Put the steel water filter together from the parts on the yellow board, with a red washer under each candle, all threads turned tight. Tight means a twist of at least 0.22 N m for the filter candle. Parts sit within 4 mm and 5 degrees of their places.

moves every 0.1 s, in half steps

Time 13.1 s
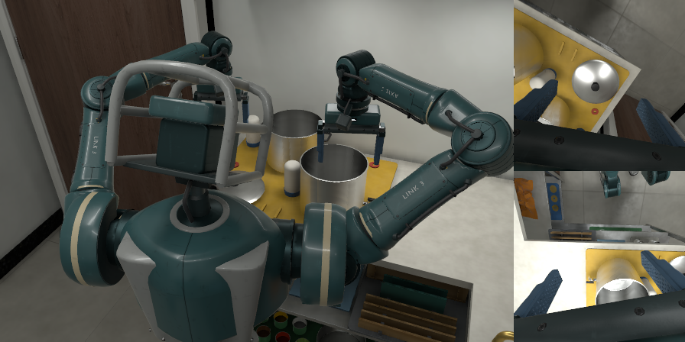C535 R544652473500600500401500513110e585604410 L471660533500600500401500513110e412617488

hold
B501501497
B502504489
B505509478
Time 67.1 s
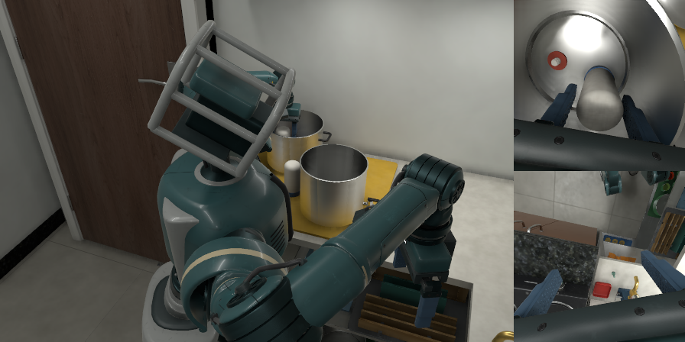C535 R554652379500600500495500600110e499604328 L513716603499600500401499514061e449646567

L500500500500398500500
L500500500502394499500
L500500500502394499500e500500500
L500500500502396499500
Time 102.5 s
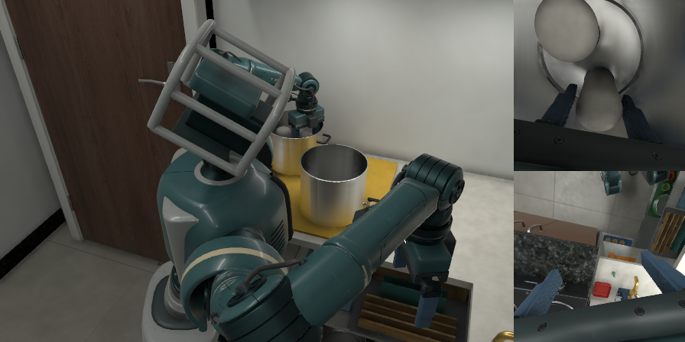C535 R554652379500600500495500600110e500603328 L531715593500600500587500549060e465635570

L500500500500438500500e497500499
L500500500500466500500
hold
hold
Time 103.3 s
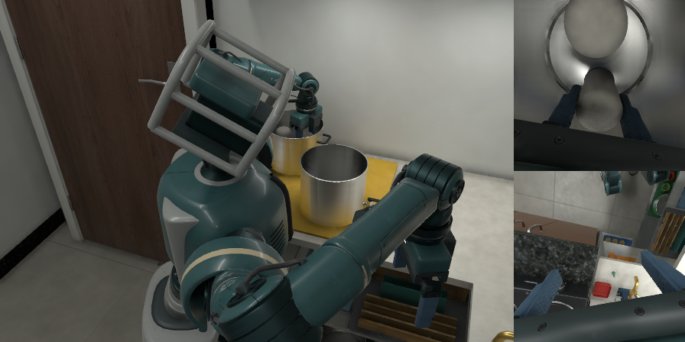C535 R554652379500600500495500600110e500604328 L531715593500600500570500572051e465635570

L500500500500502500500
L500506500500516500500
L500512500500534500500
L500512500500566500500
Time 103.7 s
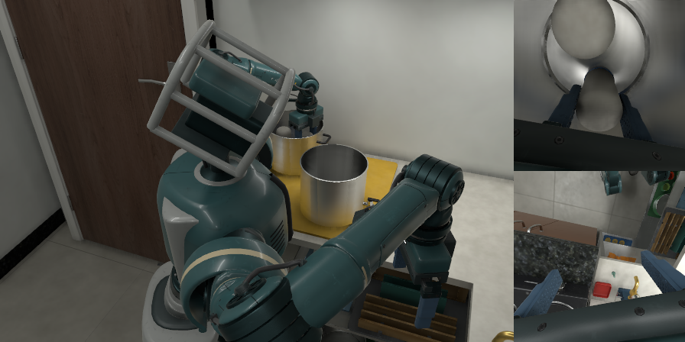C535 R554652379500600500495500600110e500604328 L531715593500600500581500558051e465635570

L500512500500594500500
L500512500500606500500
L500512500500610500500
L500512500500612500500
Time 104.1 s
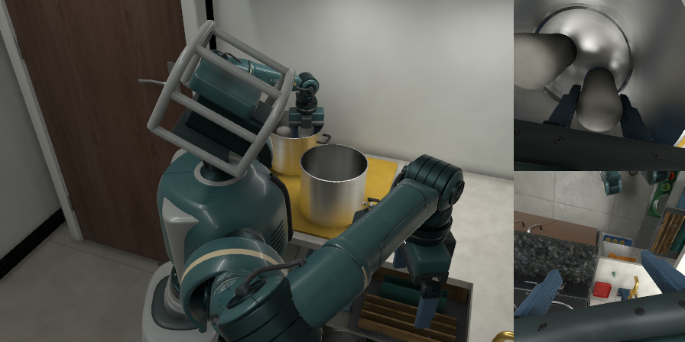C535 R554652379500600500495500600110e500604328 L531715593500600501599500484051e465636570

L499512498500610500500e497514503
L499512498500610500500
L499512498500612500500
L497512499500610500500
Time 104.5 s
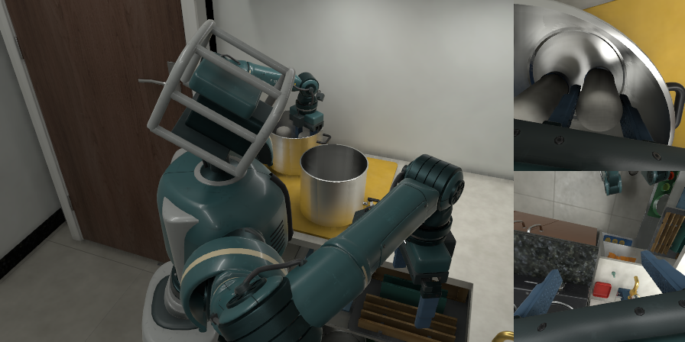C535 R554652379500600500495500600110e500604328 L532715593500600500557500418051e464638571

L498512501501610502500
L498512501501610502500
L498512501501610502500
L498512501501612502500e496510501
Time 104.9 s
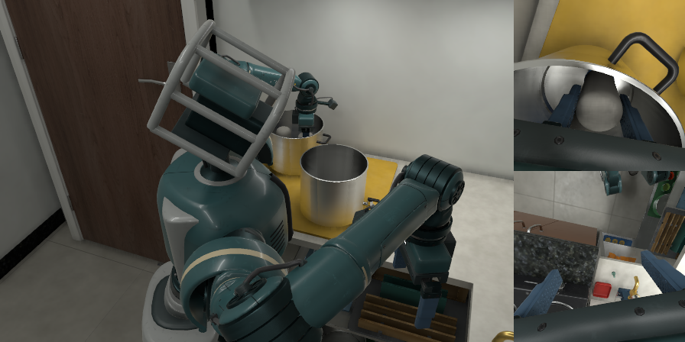C535 R554652379500600500495500600110e500604328 L532716593500600500480500402051e464638571

L498512501501612502500e496512501
L498512501501610502500e499512503
L498512501501610502500
L498512501503612501500
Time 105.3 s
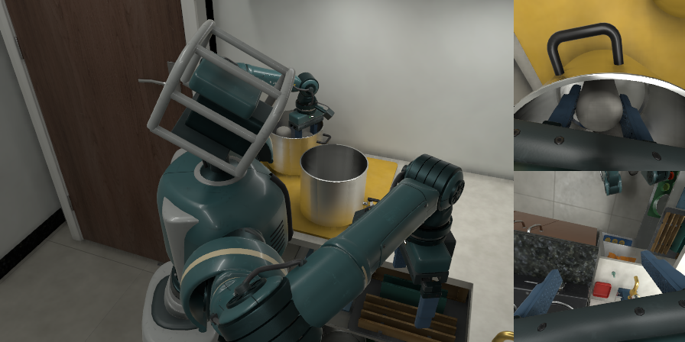C535 R554652379500600500495500600110e500604328 L531716593500600500415500447051e463640571

L499510503503610501500
L499510503501610502500
L499510503500610500500
L499510503500610500500
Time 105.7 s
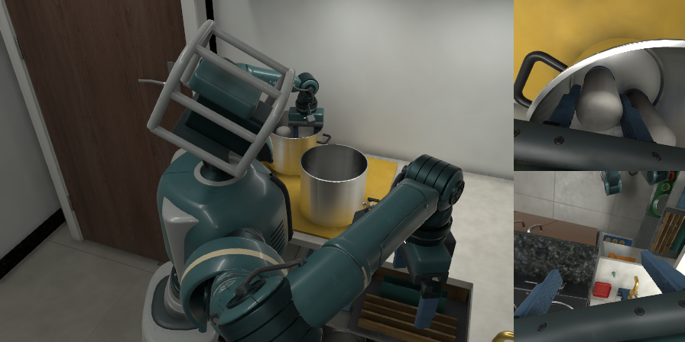C535 R554652379500600500495500600110e500604328 L531716593500600500401500515051e463640571

L501510502501606502500
L501510502501590502500
L501510502500566500500e496512501
L501510502500536500500e496512501
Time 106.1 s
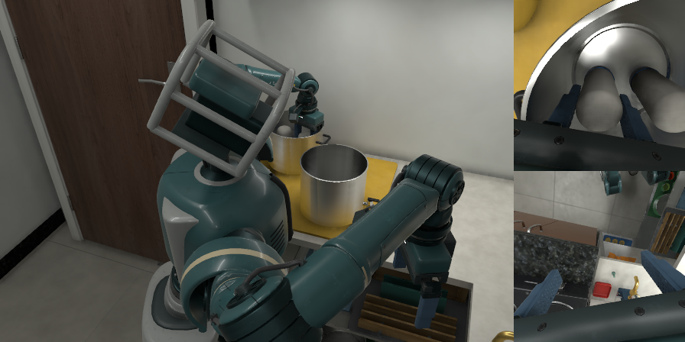C535 R554652379500600500495500600110e500604328 L531716593500600500431500573051e462641571

Le503502501
hold
hold
L498506501
L498502501500504500510
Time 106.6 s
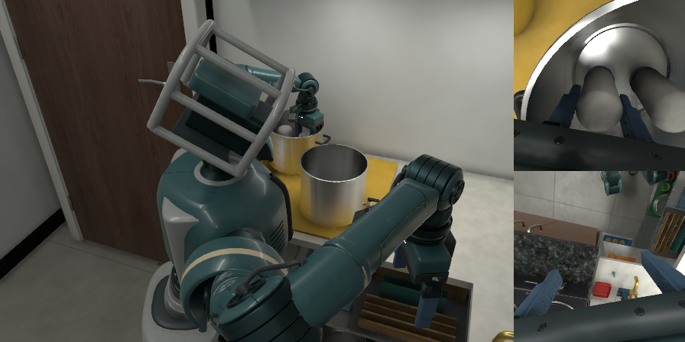C535 R554652379500600500495500600110e500604328 L531716593500600500433500574051e462641571

hold
hold
L500500500
L500496500
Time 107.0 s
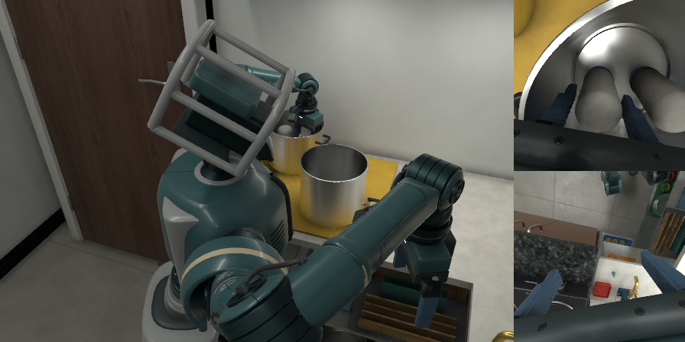C535 R554652379500600500495500600110e500604328 L531716593500600500434500575061e462641571

L500478500
L500456500
L500432500
L502414499
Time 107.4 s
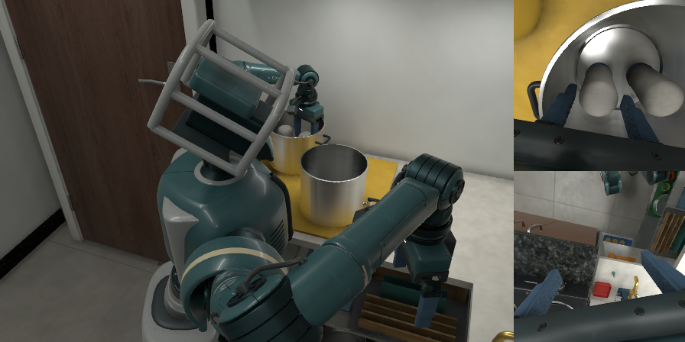C535 R554652379500600500495500600110e500603328 L531707593500600500434500575061e461640571

L500408500
L500410500
L500426500e503508503
L502446499e508506503
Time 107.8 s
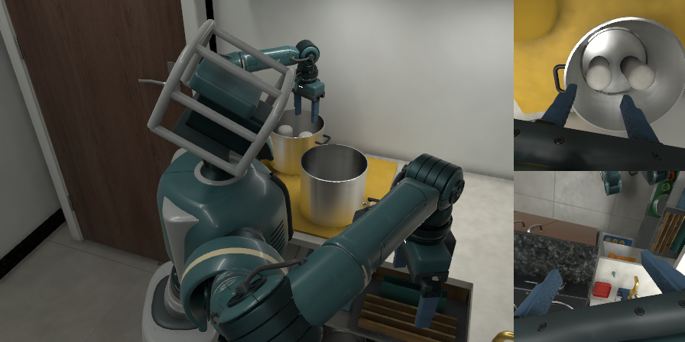C535 R554652379500600500495500600110e500603328 L531690593500600501434500575061e460639570

L502472499e505504502
L500490500e503500501
hold
hold
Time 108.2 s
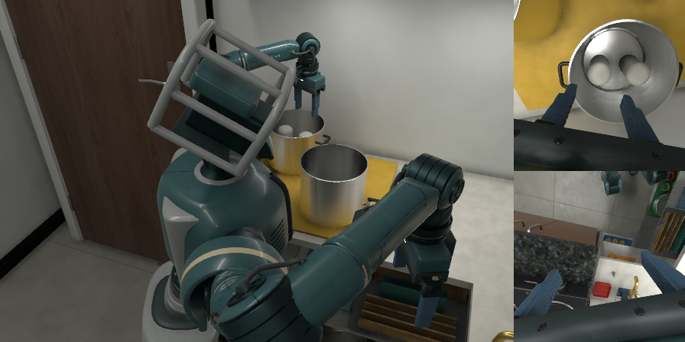C535 R554652379500600500495500600110e500603328 L531684593500600500434500575061e460639570

L500502500
hold
B500500503
B500500512
B500499524
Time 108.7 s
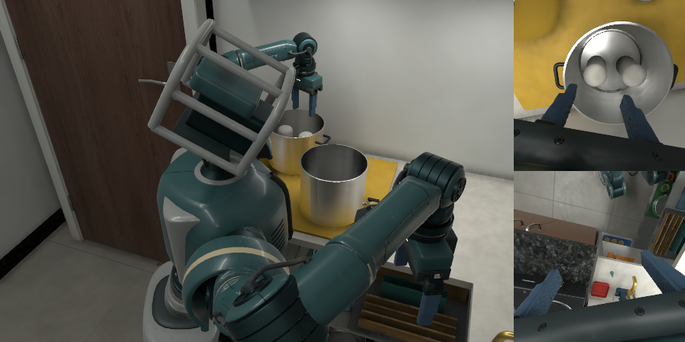C535 R555652381500600500493500600110e501603328 L528684594500600500432500574061e459639570

B501499536
B501499547
B501498557
B501498565
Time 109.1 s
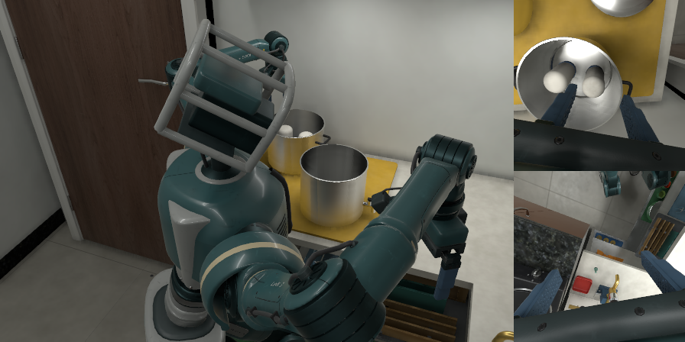C535 R564652394500600500478500598110e516603333 L504685601500600500422500563061e442639567

B502498571
B502498576
B502497577
B502497577
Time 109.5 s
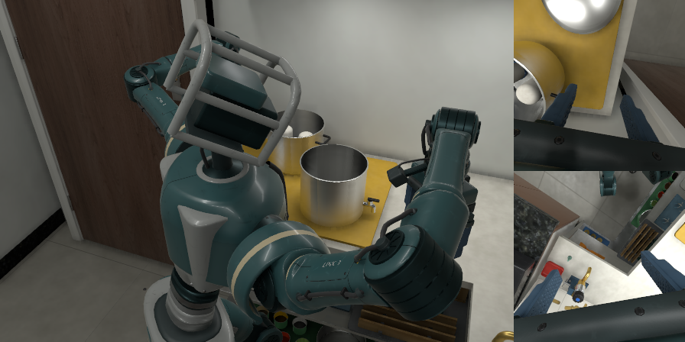C535 R572652415500600500457500590110e540603344 L468685603500600500410500543061e415639557

B502497574
B502498570
B501498565
B501499556
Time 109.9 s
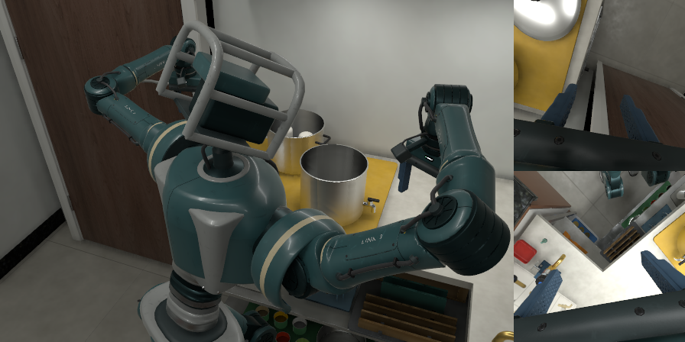C535 R576652435500600500439500579110e559603360 L436685599500600500403500524061e392639541

B501499545
B501499534
B501499522
B500499509
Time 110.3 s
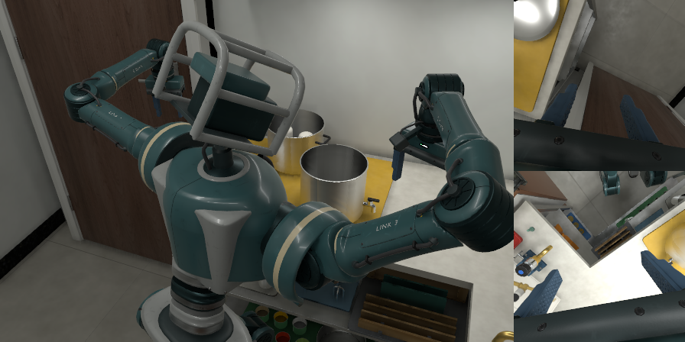C535 R576652445500600500432500574110e567603370 L422685595500600500401500515061e382639532

hold
hold
hold
hold
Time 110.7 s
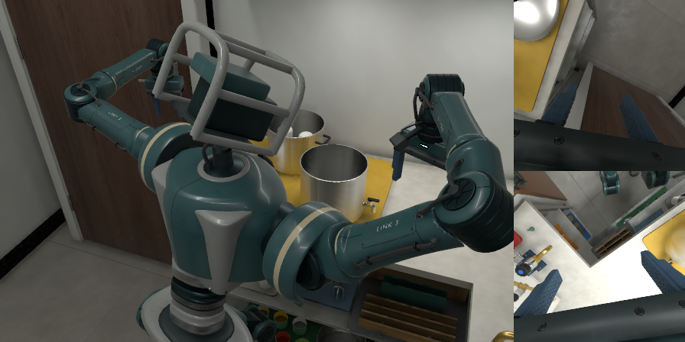C535 R576652444500600500432500574110e568603370 L422685594500600500401500515061e382639532

L525502497500480500500
L550502491500456500496
L571504489500434500500
L577504487500416500500
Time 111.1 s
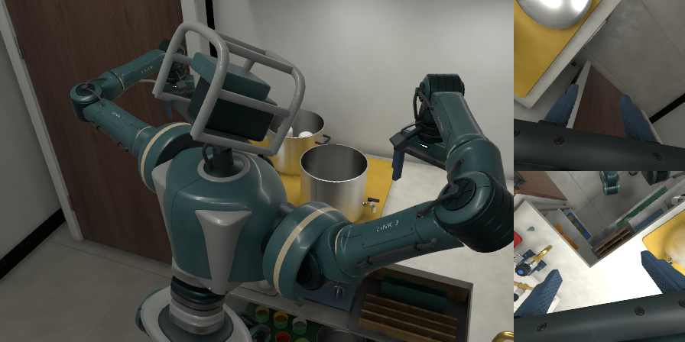C535 R576652444500600500432500574110e568603370 L433685593500600501402500479057e384641535

L577504487500406500500
L573504489499404498495
L568504488499402498500
L567504489499402498500
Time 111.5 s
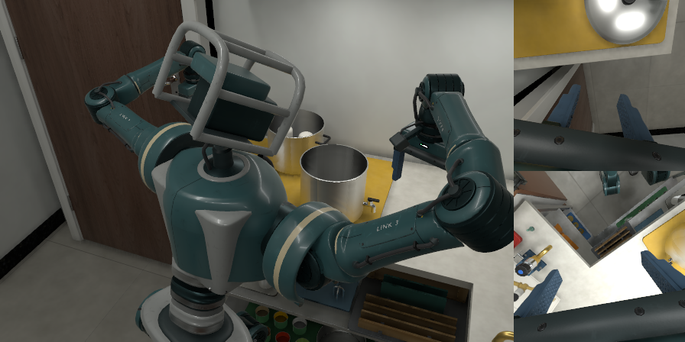C535 R576652444500600500432500574110e568603370 L449686590500600500441500420052e391648544

L563504490498402501500
L559504492498402501495
L558502490500402500500
L558502490502402499500e547534531
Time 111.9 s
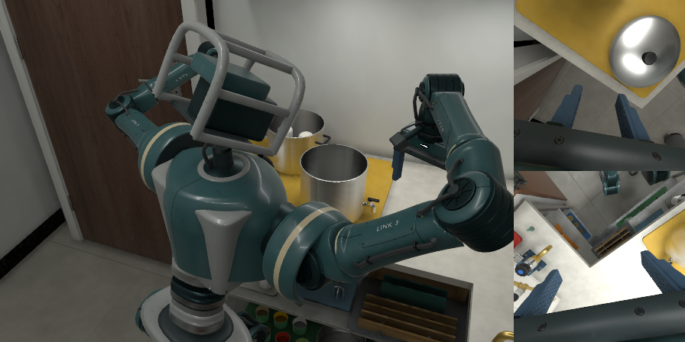C535 R576652444500600500432500574110e568603370 L462686588500600500509500400047e401659552

L557502491502402499500
L557502491500404500496e544518524
L557504491499402498500e543506522
L559504492500402500497e538494520
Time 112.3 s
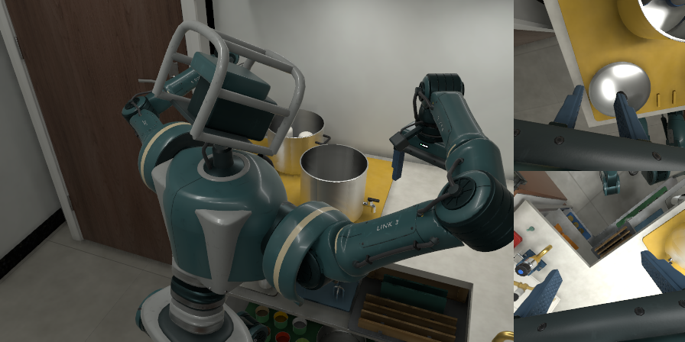C535 R576652444500600500432500574110e568603370 L474687586500600500572500431040e410663558

L559504492500402500500e540492519
L561502491500402500500e544490519
L561504491500402500500e546484519
L565504490500402500495e545484517
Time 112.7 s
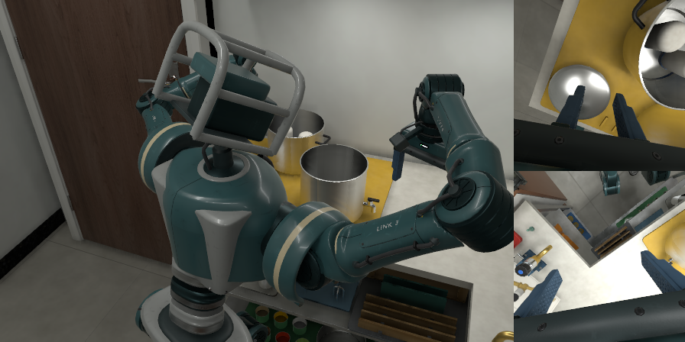C535 R576652444500600500432500574110e568603370 L487688584500600501600500496036e420661562

L568502488502402499500e552482516
L572504487502402499500e555484515
L578506486500404500500e563482514
L583510487500410500497e573488512
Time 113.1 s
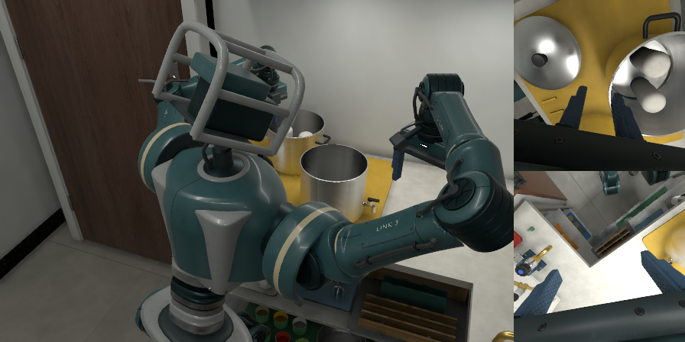C535 R576652444500600500432500574110e568603370 L503689581499600501578500562032e432657565

L563522490500434500500
L536534492500462500500
L514526497499484498500
hold
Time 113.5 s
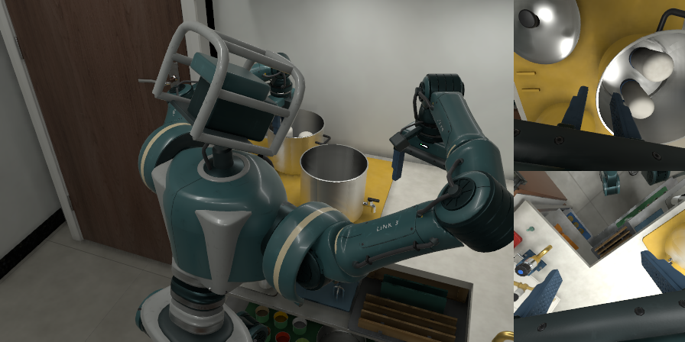C535 R576652444500600500432500574110e568603370 L510694580499600500560500580032e440658566

hold
L500500500502500499500
hold
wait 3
L501500502
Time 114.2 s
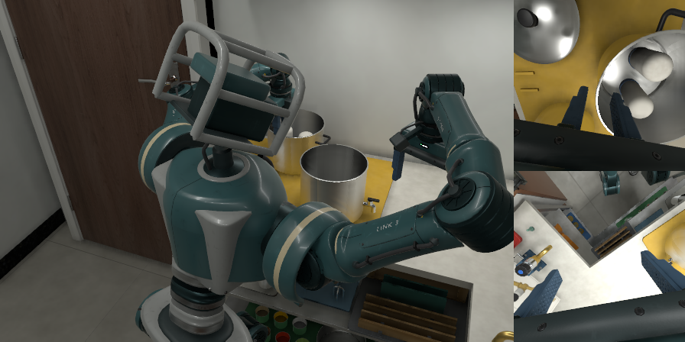C535 R576652444500600500432500574110e568603370 L510694580499600501560499580032e440658566

hold
hold
L502498499
hold
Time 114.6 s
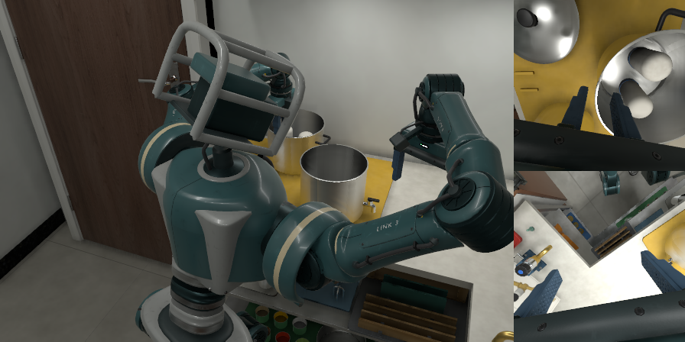C535 R576652444500600500432500574110e568603370 L511694580499600501560499580032e440658566

L500500500
L497508499
L493522498498498501500
L491536499498496501500
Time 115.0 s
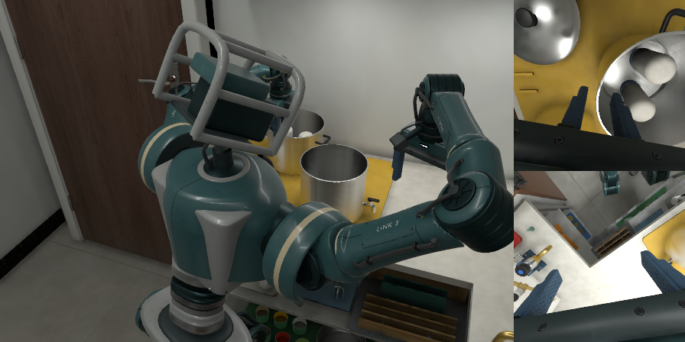C535 R576652444500600500432500574110e568603370 L510697580499600500559500581032e439659566

L494548500
L498552501
L500556500
L500552500
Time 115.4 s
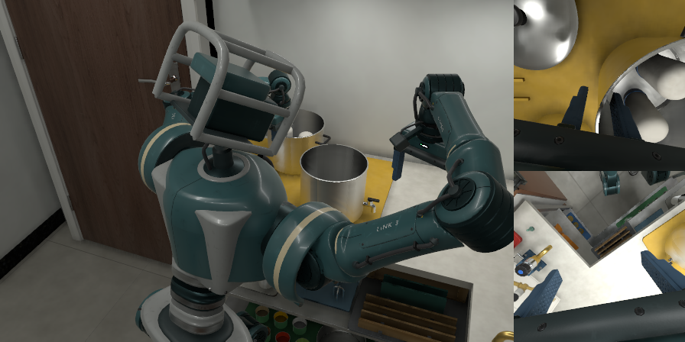C535 R576652444500600500432500574110e568603370 L509708580499600500558500581032e437663565

L500544500
L500530500
hold
hold
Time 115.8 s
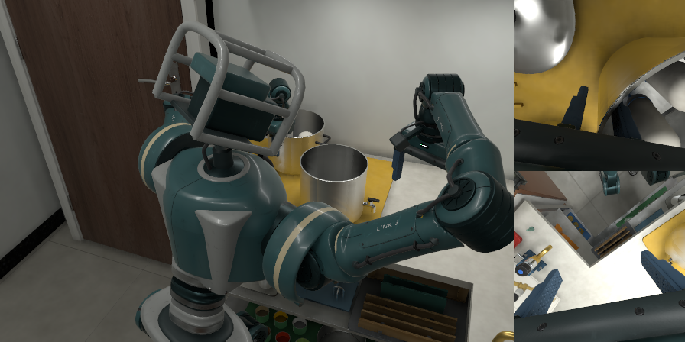C535 R576652444500600500432500574110e568603370 L509714580499600500558500581032e437665565

L500500500
L500500500500500500468
hold
hold
hold
